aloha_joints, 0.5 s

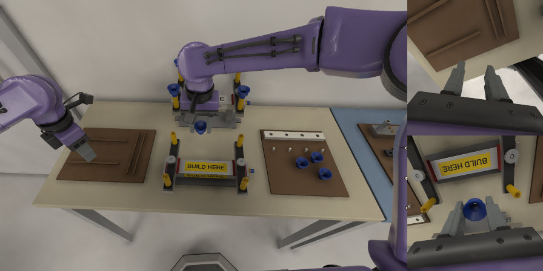R joints 135 6 47 90 -17 -77 81, 488 -15 1030, -1 -1 -100, 10 100 -1, 39. L joints 100 76 86 118 -47 -115 -140, 437 318 1002, 0 0 -100, -64 -77 0, 38. Torso joints 755. Base. Camera 125 -4 1464, 61 -3 -79, -5 -100 0
[1.743, 1.322, 1.503, 2.056, -0.825, -2.003, -2.437, 0.40, 2.352, 0.103, 0.825, 1.570, -0.305, -1.344, 1.416, 0.41, 0.755, 0.000, 0.000, 0.000]

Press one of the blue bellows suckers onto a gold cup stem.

[1.741, 1.321, 1.502, 2.057, -0.828, -2.000, -2.437, 0.40, 2.196, -0.157, 0.872, 1.199, -0.223, -1.447, 1.455, 0.30, 0.757, 0.000, 0.000, 0.000]
